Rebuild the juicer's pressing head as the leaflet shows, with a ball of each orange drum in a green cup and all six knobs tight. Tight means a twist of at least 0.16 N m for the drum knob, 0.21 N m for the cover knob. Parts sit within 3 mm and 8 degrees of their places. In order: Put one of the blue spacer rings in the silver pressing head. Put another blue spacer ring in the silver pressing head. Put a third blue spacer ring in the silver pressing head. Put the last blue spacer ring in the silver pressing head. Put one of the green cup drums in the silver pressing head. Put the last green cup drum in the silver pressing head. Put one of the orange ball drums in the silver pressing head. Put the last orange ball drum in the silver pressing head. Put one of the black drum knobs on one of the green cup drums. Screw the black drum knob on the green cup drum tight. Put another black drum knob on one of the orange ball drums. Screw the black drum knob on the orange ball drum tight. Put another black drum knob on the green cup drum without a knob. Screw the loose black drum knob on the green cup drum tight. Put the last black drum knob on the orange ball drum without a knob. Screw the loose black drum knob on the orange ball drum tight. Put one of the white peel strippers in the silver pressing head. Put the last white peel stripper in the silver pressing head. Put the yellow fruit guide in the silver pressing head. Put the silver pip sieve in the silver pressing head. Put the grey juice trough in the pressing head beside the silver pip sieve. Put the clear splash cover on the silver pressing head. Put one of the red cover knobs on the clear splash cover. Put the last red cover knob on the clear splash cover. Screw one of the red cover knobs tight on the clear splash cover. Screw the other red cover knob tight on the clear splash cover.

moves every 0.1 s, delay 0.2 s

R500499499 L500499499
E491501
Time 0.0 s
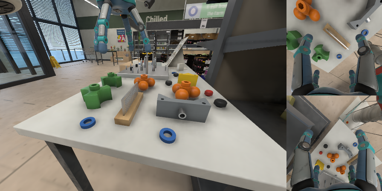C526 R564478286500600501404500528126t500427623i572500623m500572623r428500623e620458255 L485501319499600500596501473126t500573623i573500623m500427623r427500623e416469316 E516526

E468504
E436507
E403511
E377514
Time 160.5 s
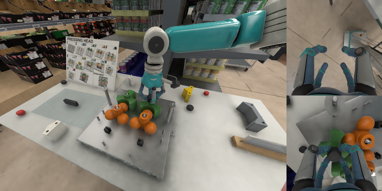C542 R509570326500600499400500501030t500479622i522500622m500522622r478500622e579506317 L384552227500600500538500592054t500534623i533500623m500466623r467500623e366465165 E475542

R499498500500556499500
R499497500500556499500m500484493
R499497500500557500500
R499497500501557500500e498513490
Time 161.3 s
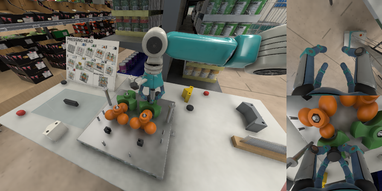C542 R509570326500600499510501600029t500479623i521500622m500521622r478500623e578519308 L384553227500600500538500592054t500534623i533500623m500466623r467500623e366465165 E475542

R498497501500556500500r517500492
R498497501500552500500
R499496501501533500500
R499496501501513500500
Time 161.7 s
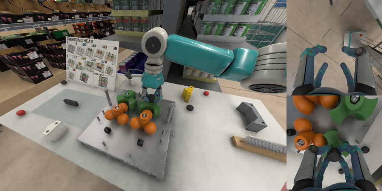C542 R509570326500600499580501560029t500479622i521500622m500521622r478500623e576527302 L384553227500600500538500592054t500534623i533500623m500466623r467500623e366465165 E475542

hold
hold
Rt500509496i488500495m500488495r513500494
R498497501500496500500t500503499i496500499m500496499r505500499
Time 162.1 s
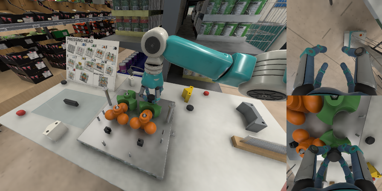C542 R509570326500600499590500543029t500479622i521500622m500521622r478500623e574529298 L384553227500600500538500592054t500534623i533500623m500466623r467500623e366465165 E475542

R499497500500477500500t500499500i501500500m500501500r499500500
R499497500501456501500t500498500i502500500m500502500r498500500e508484517
R499497500501445501500t500497500i503500500m500503500r497500500
R501498500500443501500t500496500i504500500m500504500r497500500
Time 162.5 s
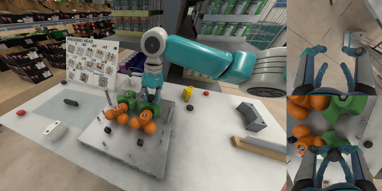C542 R509570326500600499579500561032t500478623i521500622m500523623r476500623e575528300 L384553227500600500538500592054t500534623i533500623m500466623r467500623e366465165 E475542

R501499499500443500500m500503500r498500499
R501499499500443500500t500498500
R501499499500443500500t500498500i502500500m500501500
R501498500500444501500i502500500m500501500r499500500
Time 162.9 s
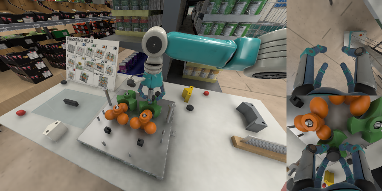C542 R508570326500600500508500600039t500474623i525500622m500527623r473500623e578520307 L384553227500600500538500592054t500534623i533500623m500466623r467500623e366465165 E475542

R500498499499444501500i503500501m500501500
R501498499500444500500t500499500m500501500
R501499499500443500500m500501500
R501499500500443500500
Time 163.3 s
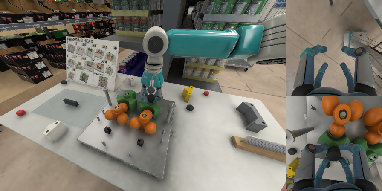C542 R508570326500600500431500573042t500472623i527500623m500528623r472500623e579514312 L384552227500600500538500592054t500534623i533500623m500466623r467500623e366465165 E475542

R500498500500444501500
R500498500500444501500
R500498499500443501500
R501498499500444500500
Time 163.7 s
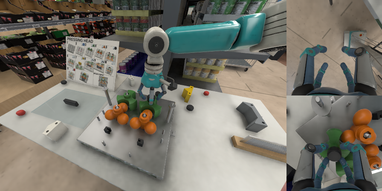C542 R508570326500600500400500498043t500472623i528500623m500528623r472500623e579507316 L384553227500600500538500592054t500534623i533500623m500466623r467500623e366465165 E475542

R501498500500444500500e497484508
R500498500500444501500
R500498500500443501500
R501499499500444501500
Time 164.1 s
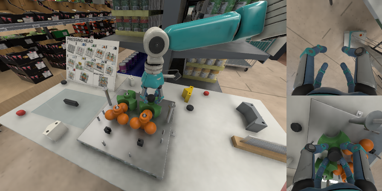C542 R508570326500600500434500425043t500472623i528500623m500528623r472500623e579501320 L384553227500600500538500592054t500534623i533500623m500466623r467500623e366465165 E475542

R501498499500444501500
R501498499500447500500t500503500i496500500m500496500r503500500
R500498499500467500500t500511500i490500500m500489500r510500500
R500498500500492500500t500503499i495500498m500495498r504500499
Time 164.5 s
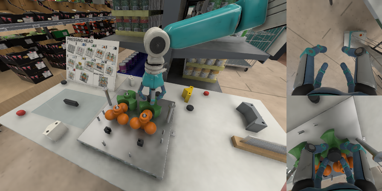C542 R508570326500600499511500401043t500472623i528500623m500528623r472500623e578496322 L384553227500600500538500592054t500534623i533500623m500466623r467500623e366465165 E475542

R500499500500522500500t500501500i498500500m500498500r501500500
R500499499500544500500t500503499i496500499m500495498r504500499
R500498499500554500500t500508498i489500496m500488496r511500496
R500498500500556499500t500512495i483500492m500482492r517500493
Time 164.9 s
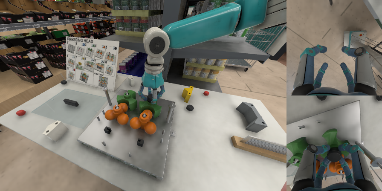C542 R508570326500600499507499400034t500477623i523500623m500524623r476500623e577495322 L384553227500600500538500592054t500534623i533500623m500466623r467500623e366465165 E475542

R500498500500557499500t500512495i482500492m500482492r517500493
R500498500500557499500i483500492r516500493
R500498500501556499500
R500498500500556499500e501510495
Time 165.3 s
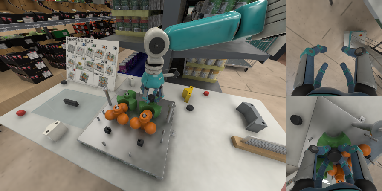C542 R508570326500600499432499427028t500480622i521500622m500521622r479500622e579501320 L384553227500600500538500592054t500534623i533500623m500466623r467500623e366465165 E475542

R499497500500556500500
R499498500500556500500
R499498500500556500500
R499497500500557499500
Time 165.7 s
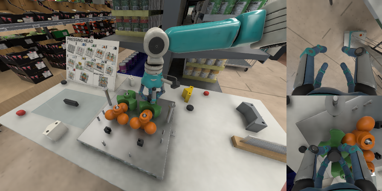C542 R508570326500600500400500501028t500479622i521500622m500521622r479500622e579505317 L384553227500600500538500592054t500534623i533500623m500466623r467500623e366465165 E475542

R499497500500557499500
R499497500500556500500
R499497500500556500500
R499497500500556500500
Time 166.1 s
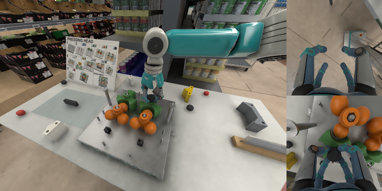C542 R509570326500600499433500574028t500479623i521500622m500521622r479500622e579512313 L384553227500600500538500592054t500534623i533500623m500466623r467500623e366465165 E475542

R499497500500556500500
R499497500500556500500e496514489
R499497501500556499500
R498497501500556499500
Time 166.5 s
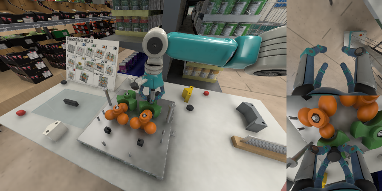C542 R509570326500600499509501600028t500479623i521500622m500521622r479500622e579519308 L384553227500600500538500592054t500534623i533500623m500466623r467500623e366465165 E475542

R498497501500556500500
R498497500501553500500
R498497500501533500500
R498497501500512501500
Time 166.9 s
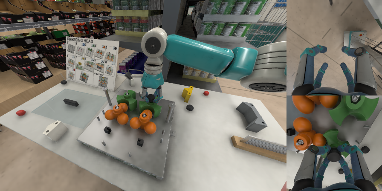C542 R509571326500600499579501561028t500479623i520500622m500521622r479500622e576526302 L384553227500600500538500592054t500534623i533500623m500466623r467500623e366465165 E475542

R498497501500502501500
hold
Rt500509496i488500495m500487495r513500495
Rt500503499i496500499m500496499r504500499
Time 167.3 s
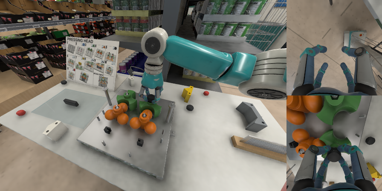C542 R509571326500600499590500543028t500479623i520500622m500521622r479500622e574529299 L384553227500600500538500592054t500534623i533500623m500466623r467500623e366465165 E475542

R498497500501496500500t500499500i501500500m500501500r499500500
R499497500501479500500t500498500i502500500m500502500r498500500
R499497500500459501500t500497500i503500500m500503500r497500500e507485515
R500498500500448501500t500496500i504500500m500503500r497500500
R501499499500446501500t500495500i505500500m500504499r496500499
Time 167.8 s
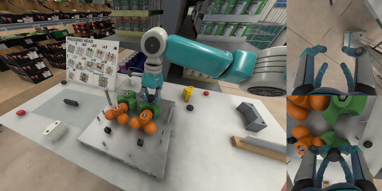C542 R508570326500600500580500560033t500478623i522500622m500524623r475500623e575528300 L384553227500600500538500592054t500534623i533500623m500466623r467500623e366465165 E475542

R501499499500447500500i505500500m500503500r497500499
R500498499500448500500r498500500
R500498500500447500500t500499500
R501499499500447501500m500501500
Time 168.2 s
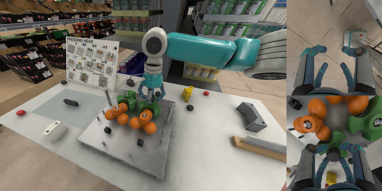C542 R508570326500600500514500599041t500473623i527500623m500527623r471500623e578521307 L384553227500600500538500592054t500534623i533500623m500466623r467500623e366465165 E475542

R502499499500447501500
R501498499500448500500t500499500
R500498500500448500500
R500499500500447500500e500483511
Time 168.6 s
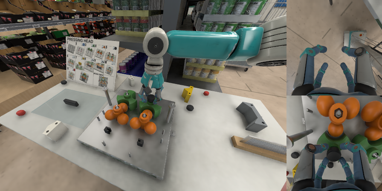C542 R509570326500600500440500580043t500472623i528500623m500528623r471500623e579514312 L384553227500600500538500592054t500534623i533500623m500466623r467500623e366465165 E475542

R501499499500447501500
R501498499500447501500
R501498499500447500500
R500498500500451500500t500503500i497500500m500496500r504500500
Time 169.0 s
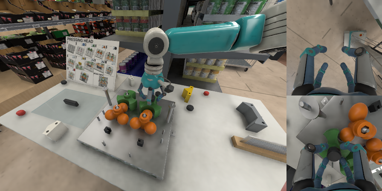C542 R509570326500600500401500515044t500471623i528500623m500528623r471500623e579508316 L384553227500600500538500592054t500534623i533500623m500466623r467500623e366465165 E475542

R500498500500470500500t500511500i490500500m500489500r511500500
R501498500500493500500t500504499i494500498m500493498r507500498
R500498499500518500500t500501500i499500500m500498500r502500500
R500498499500536500500t500501500i499500500m500498500r502500500
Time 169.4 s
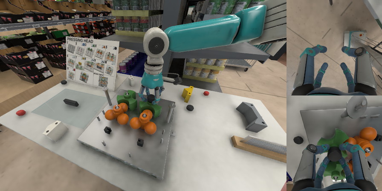C542 R508570326500600500408500461033t500477623i524500623m500523623r476500623e579503318 L384553227500600500538500592054t500534623i533500623m500466623r467500623e366465165 E475542

R500498500500544500500t500509498i488500497m500488496r512500496
R500499500500546500500t500516493i478500490m500478489r522500489
R500499499500546499500t500518492i476500488m500476488r523500488
R500498499500546499500t500519490i474500485m500475486r524500486
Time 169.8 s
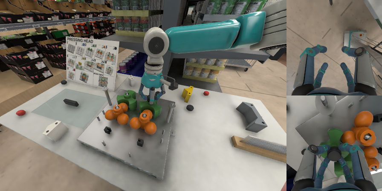C542 R508570326500600500401500511031t500477623i523500623m500522623r479500623e579506317 L384553227500600500538500592054t500534623i533500623m500466623r467500623e366465165 E475542

R500498499500546500500i474500486m500476487r524500487
R500498499500547500500i476500487e500510493
R499497499500547500500
R499497500500544500500
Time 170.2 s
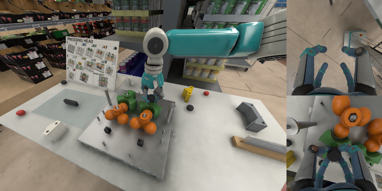C542 R509570326500600500429500570028t500479622i521500622m500520622r480500622e579512313 L384553227500600500538500592054t500534623i533500623m500466623r467500623e366465165 E475542

R499498500500529500500
R499498500500513500500
Ri479500488m500479488
Ri480499489m500480489
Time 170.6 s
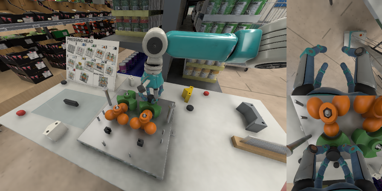C542 R508570326500600500470500595029t500476623i520500622m500519622r478500623e579516311 L384553227500600500538500592054t500534623i533500623m500466623r467500623e366465165 E475542

Rt500516493i485499492m500485492r520499490
Rt500505498i495500498m500494498r507500498
Rt500499500i501500500m500501500r499500500
Rt500498500i502500500m500502500r498500500
R502498497t500498500i503500500m500503500r497500500
Rt500497500i503500500m500503500r497500500
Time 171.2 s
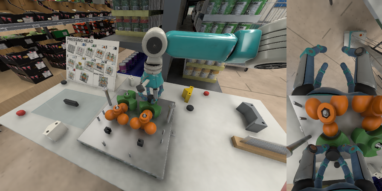C542 R508570326500600500471500596032t500474623i520500622m500519622r477500623e579516311 L384553227500600500538500592054t500534623i533500623m500466623r467500623e366465165 E475542

Rt500499500i503500500m500502500
Rm500502500
hold
Ri501500500r499500500
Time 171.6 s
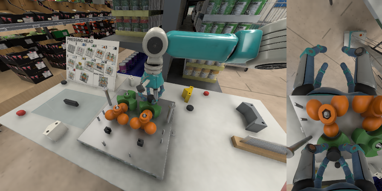C542 R508570326500600499472501596039t500471623i524500622m500524623r473500623e579516311 L384553227500600500538500592054t500534623i533500623m500466623r467500623e366465165 E475542

Ri502500501m500503500
R500498500i503500501m500504500
R500497500i503500501r499500500
R500491500
R501484499t500499500
R504479500500496500500i501500500
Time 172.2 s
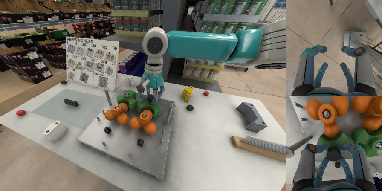C542 R508570326500600499472501596042t500472623i527500623m500527623r472500623e579516311 L384553227500600500538500592054t500534623i533500623m500466623r467500623e366465165 E475542

R508477501500490500500
R519477503500480500500
R530480504500472500500
R535486505500470500500
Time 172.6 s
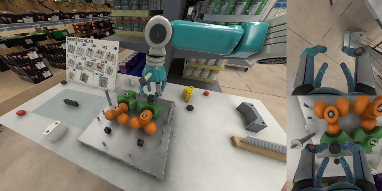C542 R510563326500600499466500594044t500471623i528500623m500528623r471500623e581513313 L384553227500600500538500592054t500534623i533500623m500466623r467500623e366465165 E475542

R535493506500470500500t500498500i502500500m500502500r498500500
R533502507500471500500
R532511507500471500500i502500500
R534519507500468501500
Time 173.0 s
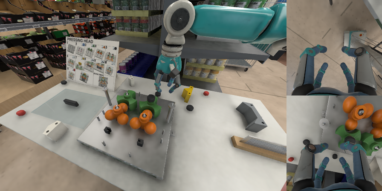C542 R523557329500600500430500571045t500471623i529500623m500529623r471500623e594505314 L384553227500600500538500592054t500534623i533500623m500466623r467500623e366465165 E475542

R537524506500464501500t500497500i504500500m500504500r496500500
R538528505500462500500
R538529505500461500500
R537530504500460501500
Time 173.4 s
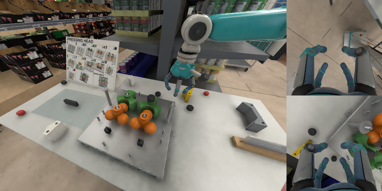C542 R538565332500600500405500531049t500468623i531500623m500531623r469500624e606500310 L384553227500600500538500592054t500534623i533500623m500466623r467500623e366465165 E475542

R536530504500461501500
R532528503501464500500
R528525503501469500500
R519519502500477500500
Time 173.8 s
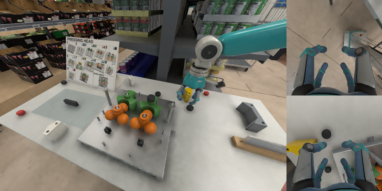C542 R554578334500600499403500474054t500466623i534500623m500534623r466500624e614498305 L384553227500600500538500592054t500534623i533500623m500466623r467500623e366465165 E475542

R510512501500485500500
R504505500
hold
hold
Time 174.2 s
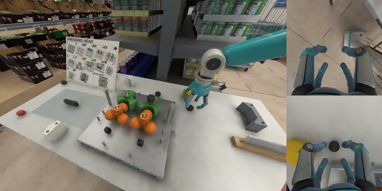C542 R563587335500600500418500442054t500466623i534500623m500534623r466500624e616498303 L384553227500600500538500592054t500534623i533500623m500466623r467500623e366465165 E475542

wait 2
R499502499
R499507499
R499512498
R499515499
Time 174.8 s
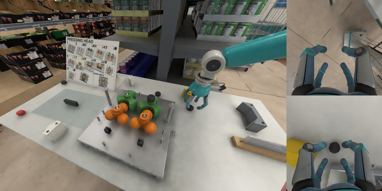C542 R563588335500600500419500441054t500466623i534500623m500534623r466500624e616498303 L384553227500600500538500592054t500534623i533500623m500466623r467500623e366465165 E475542

R500513499
R500509499
R501504500
hold
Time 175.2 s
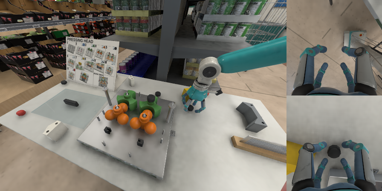C542 R562594335500600500419500441054t500466623i534500623m500534623r466500624e614502303 L384553227500600500538500592054t500534623i533500623m500466623r467500623e366465165 E475542

hold
Rt500505500i496500500m500496500r505500500
Rt500513500i488500500m500489500r513500500
Rt500513500i488500500m500489500r513500500
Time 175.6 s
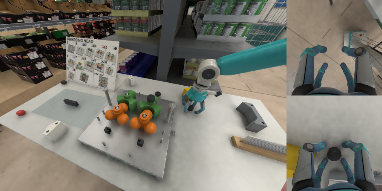C542 R563596335500600500419500441054t500466623i534500623m500534623r466500624e614503303 L384553227500600500538500592054t500534623i533500623m500466623r467500623e366465165 E475542

Ri488500500m500488500r512500500
Rt500506500i495500500m500495500r507500499
Rt500502500i499500500m500499500r503500499
Rt500508496i490500495m500490495r512500494
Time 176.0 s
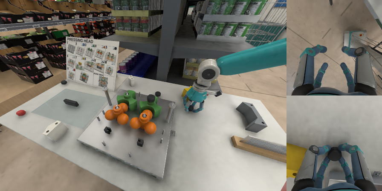C542 R563596335500600500419500441031t500479624i522500624m500523624r478500624e614503302 L384553227500600500538500592054t500534623i533500623m500466623r467500623e366465165 E475542

Rt500514492i480500490m500480490r521500489
R500498499t500515492i479500489m500479490r522500489
R500493499t500515492i478500489m500478489r522500488
R500488500i478500489r523500488
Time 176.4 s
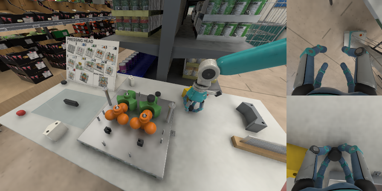C542 R563596335500600500419500441028t500481623i521500623m500522623r480500623e614503302 L384553227500600500538500592054t500534623i533500623m500466623r467500623e366465165 E475542

R500485500t500516492i477500488m500477488
R500486500r524500487
R500491500m500476488
Rt500516491i476500487m500476487r525500486
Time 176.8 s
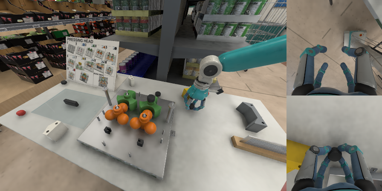C542 R563592335500600500419500441028t500481623i521500623m500522623r480500623e615501303 L384553227500600500538500592054t500534623i533500623m500466623r467500623e366465165 E475542

Rt500517491m500475487
Rr526500486
R500497499500499500500
R499491500500496501500
R497485500500492501500
R490479500500487500500
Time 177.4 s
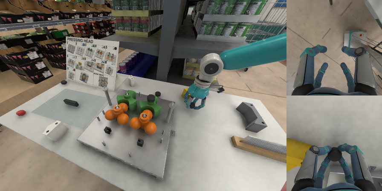C542 R562590335500600500419500441027t500481623i521500623m500522623r480500623e615500303 L384553227500600500538500592054t500534623i533500623m500466623r467500623e366465165 E475542

R481477499500482500500
R471477500500478500500
R463480500500475500500
R459479499500473500500
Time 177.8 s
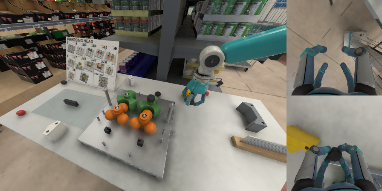C542 R558583335500600500431500427027t500481623i521500623m500522623r480500623e615496305 L384553227500600500538500592054t500534623i533500623m500466623r467500623e366465165 E475542

R459477497500472500500
R461473494500473500500
R464470492500473501500
R470470491500475501500
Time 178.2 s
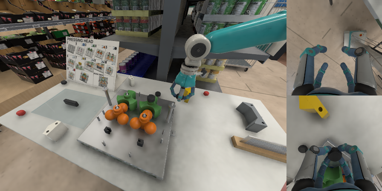C542 R541574334500600500464500407027t500481623i521500623m500522623r480500623e605496312 L384553227500600500538500592054t500534623i533500623m500466623r467500623e366465165 E475542

R474473489500477500500
R475478486500479500500
R475483482500480500500i475501486m500475486r525501486
R474488478500479500500
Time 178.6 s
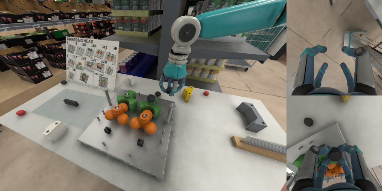C542 R527563331500600500501500400027t500481623i521500623m500522623r480500623e597493318 L384553227500600500538500592054t500534623i533500623m500466623r467500623e366465165 E475542

R472493474500478501500e475500508
R470500468500475501500
R468505464500471500500
R469507464500472500500
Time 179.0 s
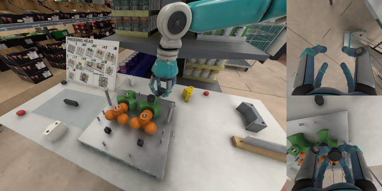C542 R516558322500600500532500405027t500481623i521500622m500522622r480500623e587493321 L384553227500600500538500592054t500534623i533500623m500466623r467500623e366465165 E475542

R473508469500476501500
R484509479500484501500
R493509490500491500500
R498505497
